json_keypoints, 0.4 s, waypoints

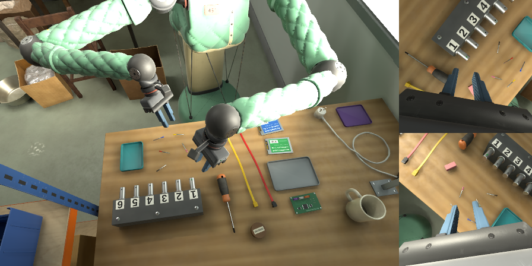R 581 -345 135, 49 18 -85, 67 -71 23, 30. L 782 -274 149, 10 -31 -95, -95 -30 -1, 30. Camera 1029 -331 815, -47 11 -88, 27 96 -3
{"right": {"points": [522.0, -367.5, 236.5, 564.7, -327.7, 128.7, 598.0, -363.2, 140.4]}, "left": {"points": [769.2, -236.4, 262.6, 757.5, -281.2, 149.0, 805.6, -266.0, 149.3]}}

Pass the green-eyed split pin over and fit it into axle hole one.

{"right": {"points": [522.5, -368.5, 236.2, 565.0, -328.7, 128.4, 598.4, -364.2, 140.1]}, "left": {"points": [767.3, -229.5, 271.8, 755.3, -276.2, 159.1, 803.5, -261.5, 159.1]}}
